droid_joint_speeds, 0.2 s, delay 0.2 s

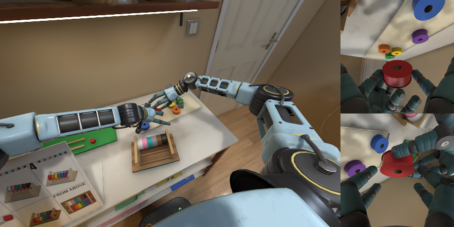R joints 77 56 -87 84 -43 52 76, 562 -150 942, 17 81 -55, -42 57 71, 68, tips 18 -42 131, 19 42 131, -19 40 131, -19 -40 131. L joints 97 12 -111 95 -126 38 145, 530 -126 919, 49 -51 -70, 76 64 7, 112, tips 19 92 116, 19 -95 112, -19 -34 131, -19 35 131. Torso joints 663. Base. Camera 127 -35 1362, 61 -28 -74, -41 -91 0

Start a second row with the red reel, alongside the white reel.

[0.07, -0.02, 0.07, -0.33, -0.12, 0.32, -0.48, 0.40, 0.000, 0.000, 0.000, 0.000, 0.000, 0.000, 0.000, 0.000, 0.000, 0.000, 0.000, 0.000, 0.33, 0.14, -0.12, 0.54, 0.24, 0.33, -0.35, 0.00, 0.000, 0.000, 0.000, 0.000, 0.000, 0.000, 0.000, 0.000, 0.000, 0.000, 0.000, 0.000, 0.000, 0.000, 0.000, 0.00]
